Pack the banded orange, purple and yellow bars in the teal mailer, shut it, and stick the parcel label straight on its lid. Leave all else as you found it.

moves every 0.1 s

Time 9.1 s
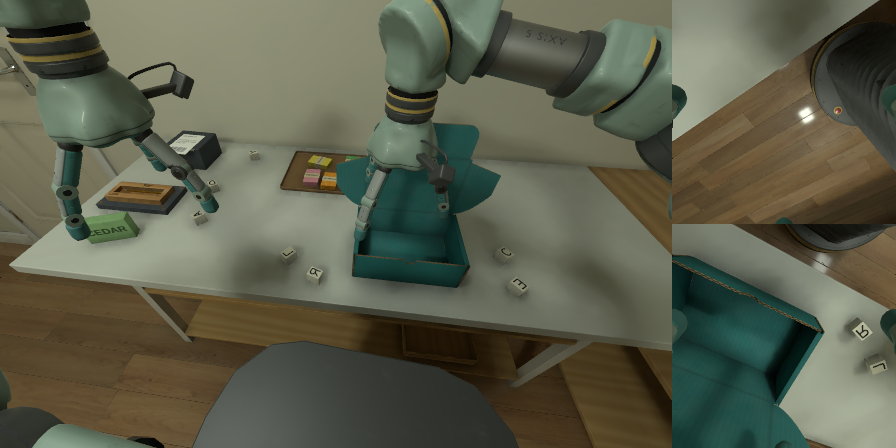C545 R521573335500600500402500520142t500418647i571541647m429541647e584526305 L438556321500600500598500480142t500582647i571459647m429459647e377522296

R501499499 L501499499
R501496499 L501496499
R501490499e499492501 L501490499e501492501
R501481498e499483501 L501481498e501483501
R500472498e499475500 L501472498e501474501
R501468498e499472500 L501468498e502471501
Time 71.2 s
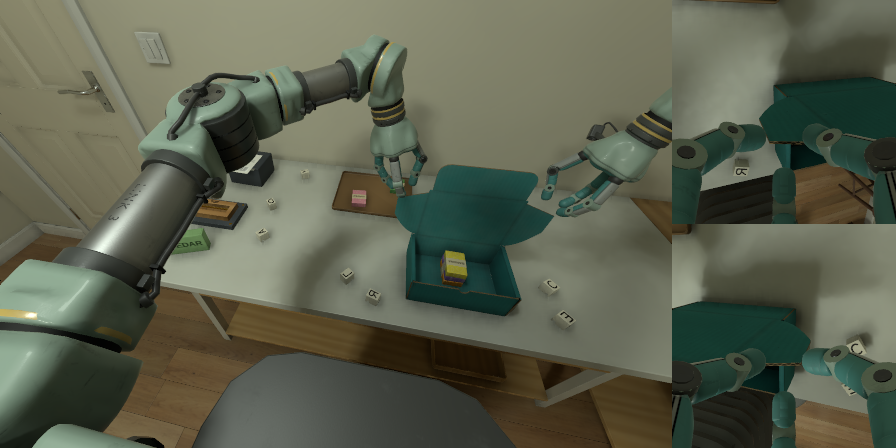C545 R611589355470595506570527434032t500476646i521512646m479512646e621538281 L535589371530595494591473532032t500524647i520488647m479488647e459540334

R488532501t500503500i497498500m503498500 L508532497t500495500i496503500m504502500
R491522500t500508500i494496500m506496500 L506522497t500494500i495503500m509505500
R494510498t500504499i494497498m506497498 L502510496t500494500m504502500
R497501497t500501500i498499500m502499500 Lt500494500i495503500m505503500
Rt500504500i496498500m504498500 Lt500497499i497502499m503501499
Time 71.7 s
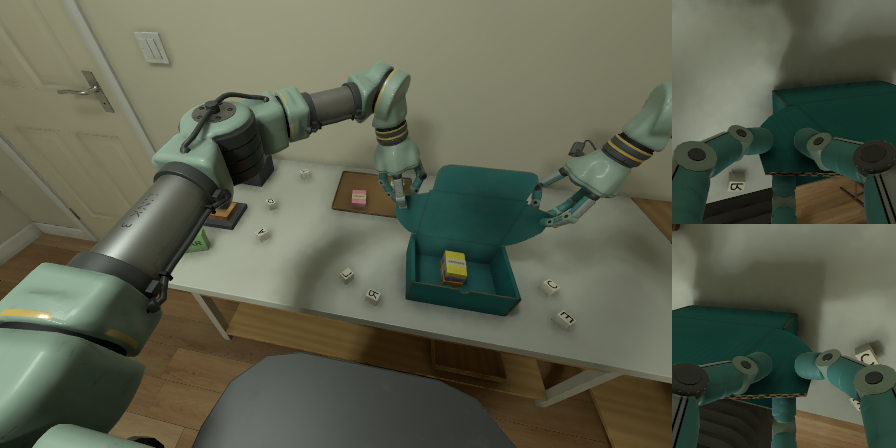C545 R608598355469595506570527434021t500481646i516509646m484509646e622542281 L537598370530595494591473532018t500516647i515491647m485492647e460545335

Rt500503501i498499501m502499501 Lt500492496i491505495m510506495
Rt500504500i497498500m503498500 Lt500494500i495503500m504503500
Rt500504500i496498500m504498500 Lt500497501i497501501
Rt500504500i496498500m504498500 Lt500503502i499500502m496498502
Rt500504500i496498500m504498500 Lt500504500i497502500
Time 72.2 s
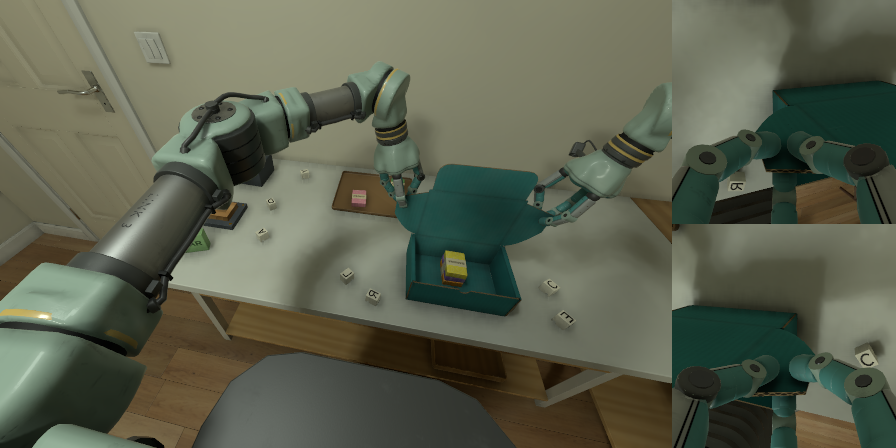C545 R608598355469595506570527434009t500488646i511506647m489506647e622543281 L537598370530595494591473532009t500513647i510494647m488494647e460545335

Rt500504500i496497500m504497500 Li496502500
Rt500504500i496497500m504497500 Li496503500
Rt500501500i495497500m500500499 Li496502500
Rt500499500i495497500m500500499 Lt500496498i495503497m506503497
Rt500505497i493497496m508495495 Lt500490496i488506492m514507493
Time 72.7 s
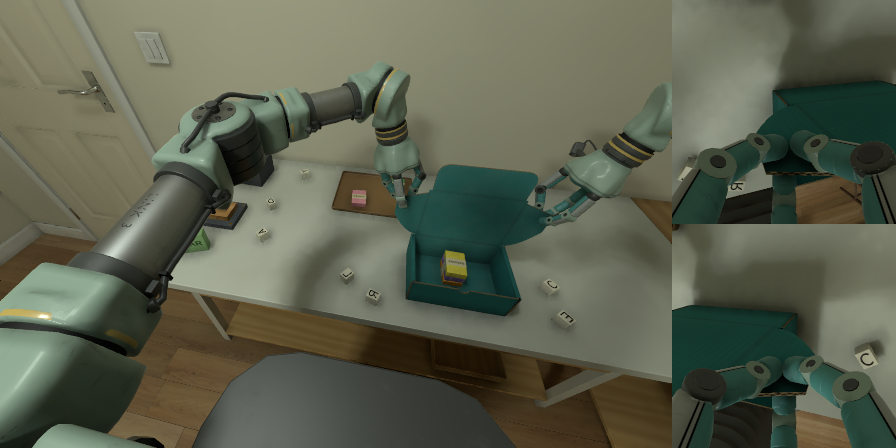C545 R608598355469595506570526434004t500490647i507503648m489506647e622543281 L537598370530595494591473532008t500514646i505497647m487493646e460545335

Rt500511494i487493490m516490491 Lt500485492i483510486m520511488
Rt500517491i481490484m523487485 Lt500487493i483509487m518510488
Lt500490495i485507489m516509490
Rt500514492i482491487m521488486 Lt500489494i484508488m516509489
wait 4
R499498497 L499497498
hold
hold
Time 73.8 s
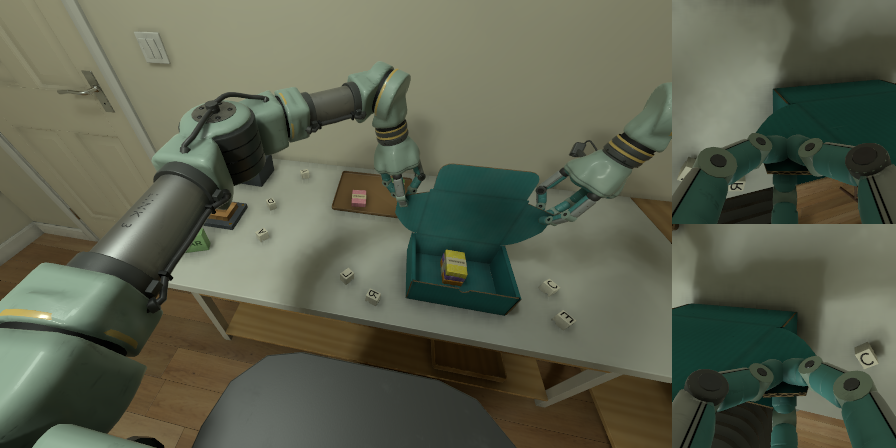C545 R608598355469595506570527434000t500493645i506502646m492505646e622542280 L537598370530595494591473532000t500509644i504499645m491496645e460545334

hold
hold
R497498496498507500500 L498498495498493500500
R496498492496514500500 L497498492496486501500
R496498489494520501500 L497498489494480501500
R495498489494521501500i483492488 L498499488493478501500
